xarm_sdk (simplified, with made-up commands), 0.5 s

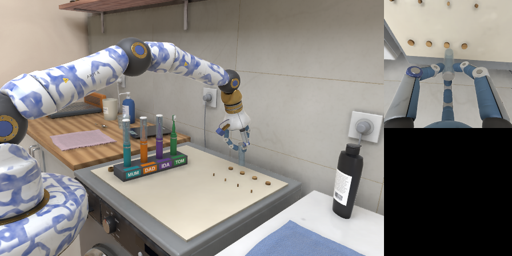R 775 -42 112, 35 -2 -94, 42 90 14, 18, tips 0 -16 145, 15 11 146, -15 8 145. Base. Camera -28 -634 441, 66 70 -26, 73 -68 3
arm.set_servo_cartesian([775.0, -42.5, 111.9, 171.7, 18.7, 152.0])
arm.set_gripper_position(109)
arm.move_thumb(0.0, -16.2, 145.1)
arm.move_index(14.6, 10.7, 145.8)
arm.move_middle(-14.8, 8.3, 144.9)
base.move(0.0, 0.0, 0.0)

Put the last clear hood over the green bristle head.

arm.set_servo_cartesian([732.2, 37.6, 189.7, 173.1, 15.8, 154.1])
arm.set_gripper_position(143)
arm.move_thumb(0.0, 12.7, 125.6)
arm.move_index(-20.4, -14.3, 113.8)
arm.move_middle(19.8, -11.2, 115.4)
base.move(0.0, 0.1, 0.0)
